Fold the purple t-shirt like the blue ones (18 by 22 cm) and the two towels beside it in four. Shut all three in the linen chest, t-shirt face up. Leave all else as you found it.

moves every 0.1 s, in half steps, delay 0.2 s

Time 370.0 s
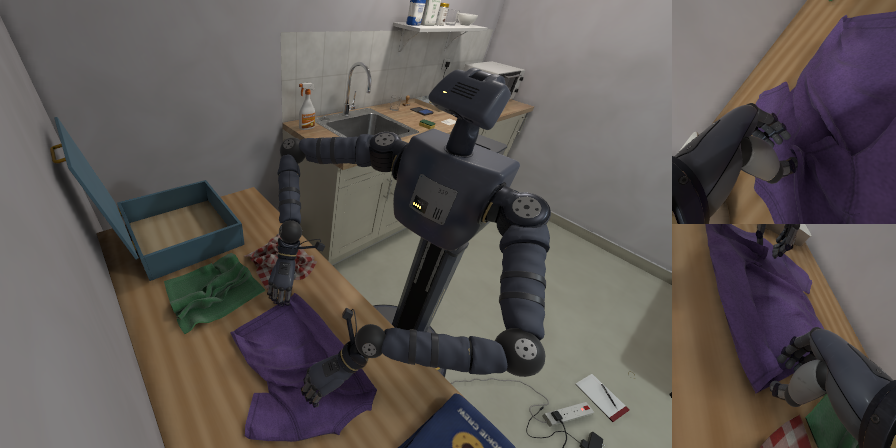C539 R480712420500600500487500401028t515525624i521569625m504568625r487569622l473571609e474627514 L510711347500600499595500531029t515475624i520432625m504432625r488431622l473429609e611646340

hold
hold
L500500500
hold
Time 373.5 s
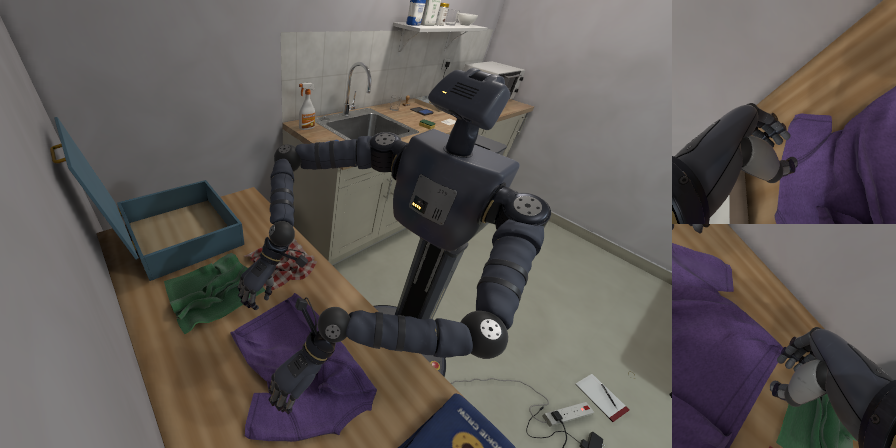C539 R461696402500600499435499424028t515525624i521568625m504568625r487569622l473571609e470627498 L490694337499600499579501561028t515475624i520432625m504432625r488431622l472429609e590640344

B519500500
hold
hold
hold
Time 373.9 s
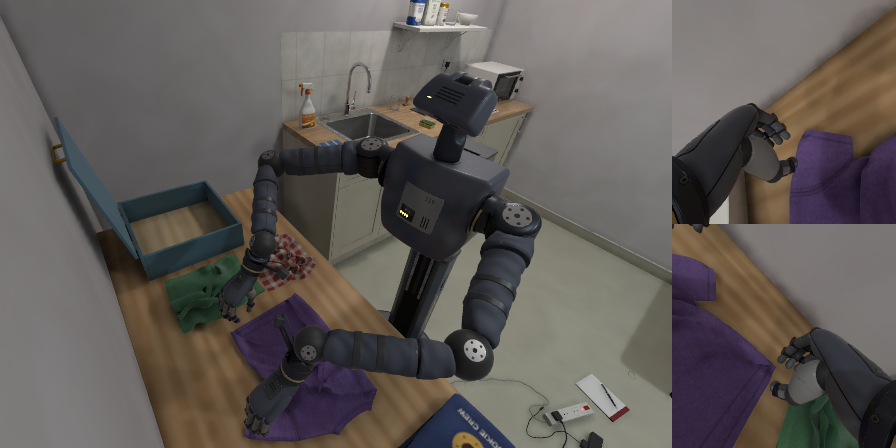C539 R450699391501600501435501424028t515525624i521568625m504568625r487569622l473571609e461627490 L478696325501600501579499561028t515475624i520432625m504432625r488431622l472429609e581639334

hold
hold
hold
hold
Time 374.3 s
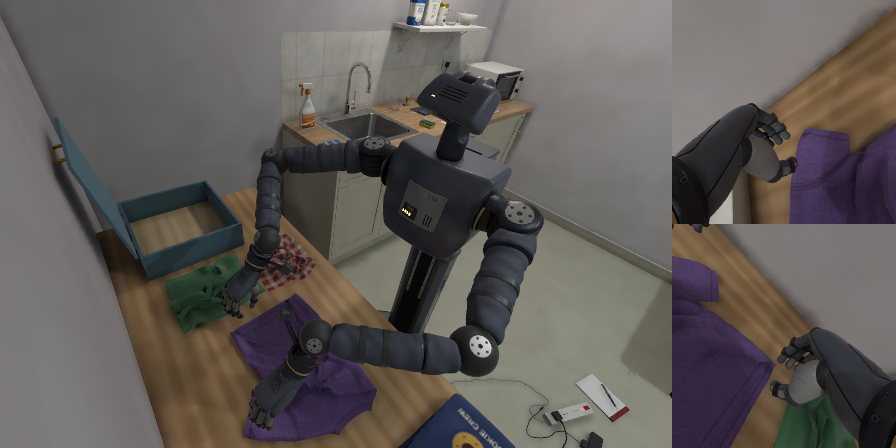C539 R453696394500600499435499424028t515525624i521568625m504568625r487569622l473571609e461627490 L482693329499600499579501561028t515475624i520432625m504432625r488431622l472429609e581639335

hold
L505492506
L503496503
R496506495500502500500 L495508497
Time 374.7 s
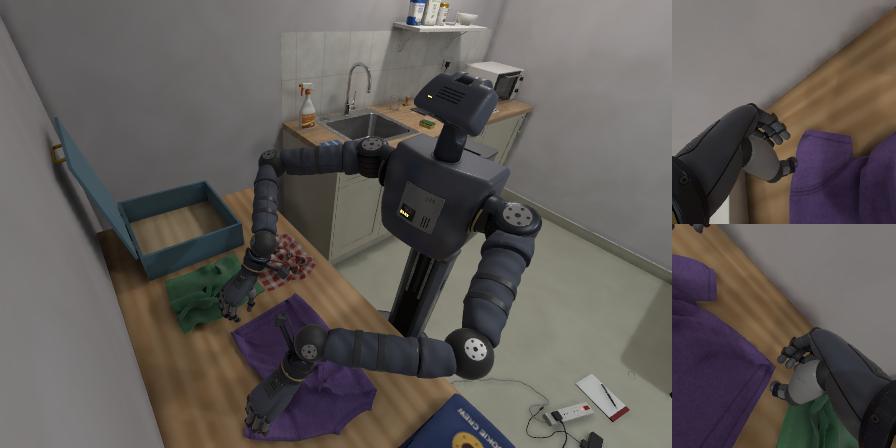C539 R452697392500600500435500424028t515525624i521568625m504568625r487569622l473571609e461627489 L480695327500600500579500561028t515475624i520432625m504432625r488431622l472429609e581640335

R491512489500506500500 L486516496
R490516488500510500500 L479522497500498500500
R490522485500512500500 L473530497500496500500
R487530485500514500500 L474538494500496500500
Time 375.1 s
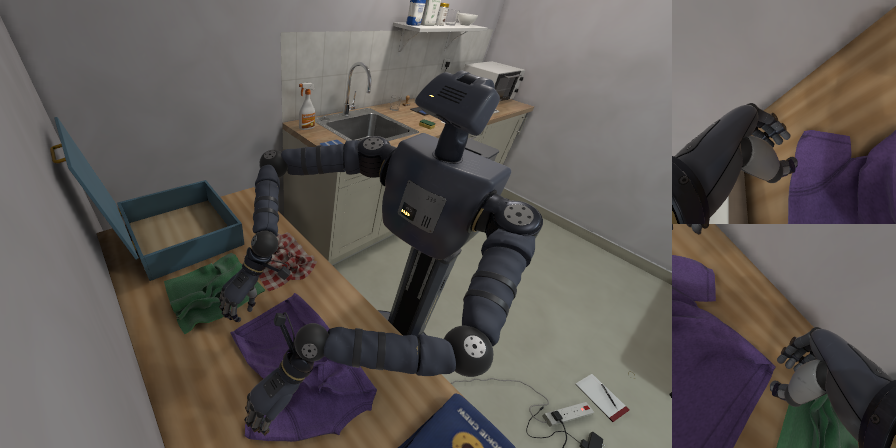C539 R450699391500600500433500426028t515525624i521568625m504568625r487569622l473571609e461628487 L478697327500600500579500562028t515475624i520432625m504432625r488431622l472429609e578640337

R484534485500514500500 L477542491500496500500
R485536486 L482542489
R489532491 L488538492
R493526495498502501500 L493530495
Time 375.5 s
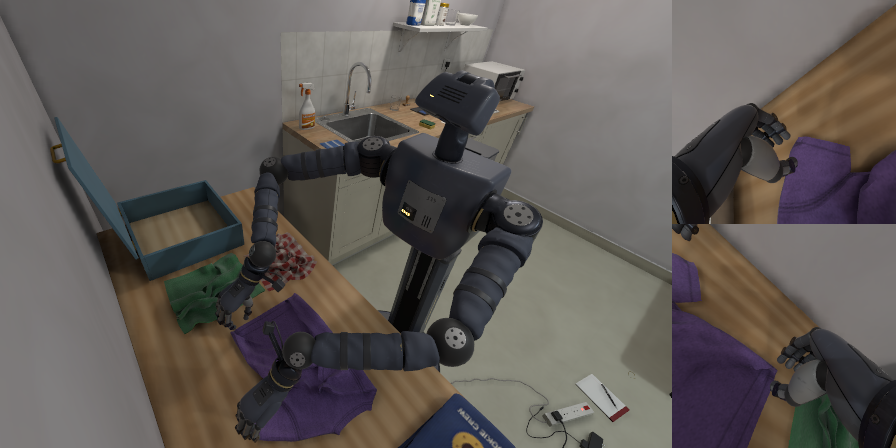C539 R448704388500600500427500432028t515525624i521568625m504568625r487569622l473571609e462632483 L474704326500600500577500564028t515475624i520432625m504432625r488431622l472429609e573643342

R497520497 L497522497
R497512497 L497512497
hold
L500500500
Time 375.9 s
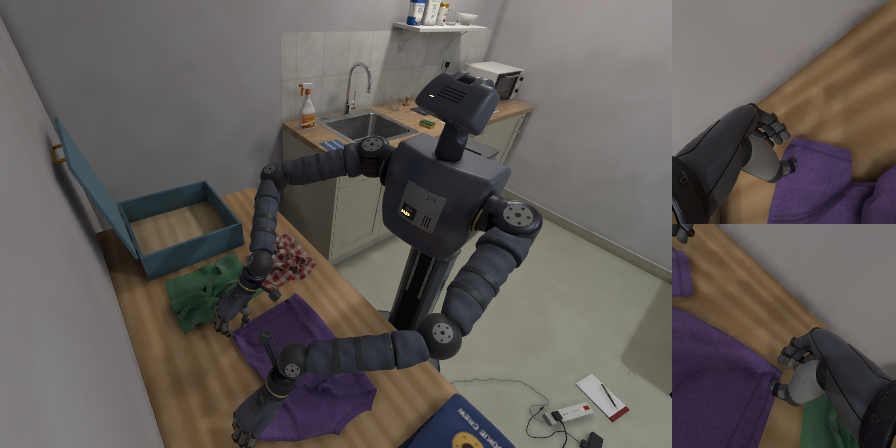C539 R446711387500600499426500433028t515525624i521568625m504568625r487569622l473571609e463635480 L472711324500600500577500564028t515475624i520432625m504432625r488431622l472429609e569645346

hold
hold
R500506500 L498506501
R500516500 L498514501
R502524499 L497520503
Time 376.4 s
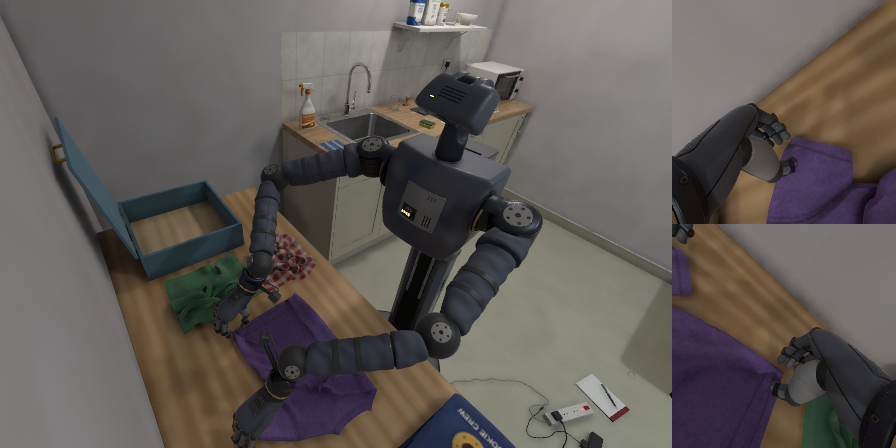C539 R446711387500600499426499433028t515525624i521568625m504568625r487569622l473571609e463636480 L471712324500600500577500564028t515475624i520432625m504432625r488431622l472429609e569645347

R502524499 L497520503
R502518499e501502492 L498516501
hold
hold
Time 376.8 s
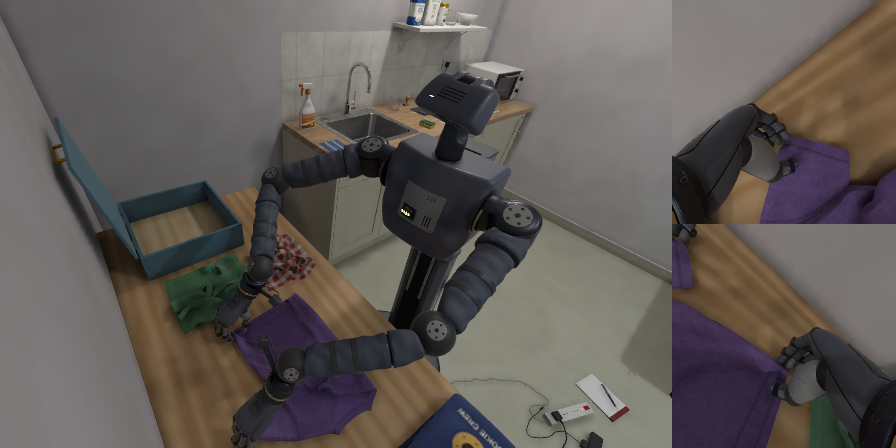C539 R446716386500600499426499433028t515525624i521568625m504568625r487569622l473571609e464638479 L471716325500600500577500564028t515475624i520432625m504432625r488431622l472429609e567647349

hold
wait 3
L499500498
hold
Rt499500500
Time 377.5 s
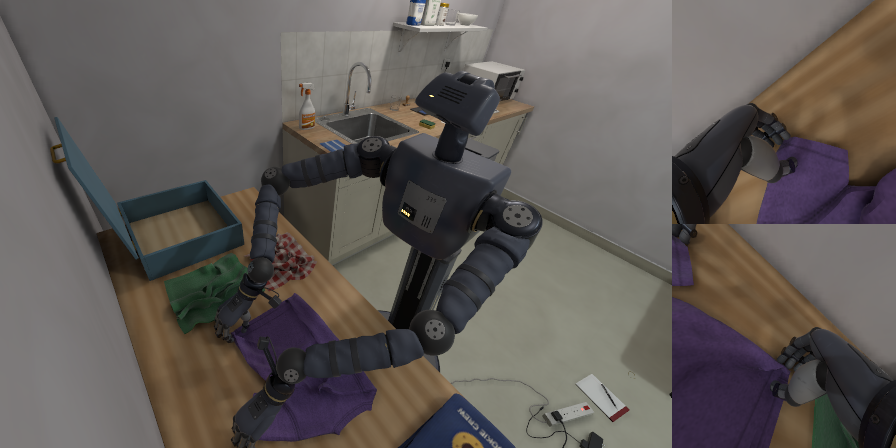C539 R446716386500600499426499433028t515525624i521568625m504568625r487569622l473571609e464637478 L471717325500600500577500564028t515475624i520432625m504432625r488431622l472429609e567647350

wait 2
Rt500503500i500497500m500497500r500496500l500497500 Lt500497500i501502500m500503500r500504500l500503500
Rt500504500i500495500m500495500r500494500l500495500 Lt500496500i501504500m500505500r500505500l500505500
Rt500505500r500494500 Lt500496500r500505500
Rt500505500i500495500m500495500r500494500l500495500 Lt500496500i500504500m500505500r500505500l500505500
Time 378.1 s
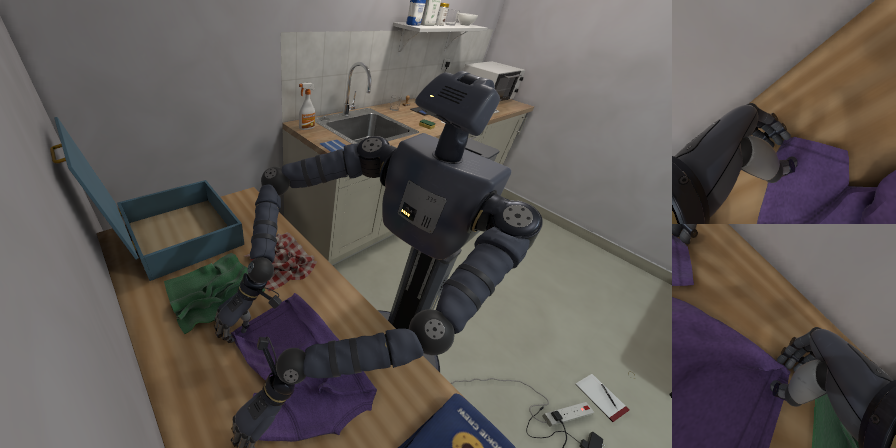C539 R446716386500600499426500433025t515526624i521567625m504567625r487567622l472570609e464638478 L471716324500600500577500564026t515474624i521433625m504433625r488433622l472430609e567647350

Ri500495500m500495500r500494500l500496500 Lt500496500i500504500m500505500r500505500l500505500
Rt500504500i500495500m500495500r500494500l500496500 Lt500496500i500504500m500505500r500505500l500505500
Rt500505500i500495500m500495500r500494499l500496500 Lt500496500i500504500m500505500r500506500l500505500
Rt500505500i500495500m500495500r500494499l500496500 Lt500496500i500504500m500505500r500506500l500505500
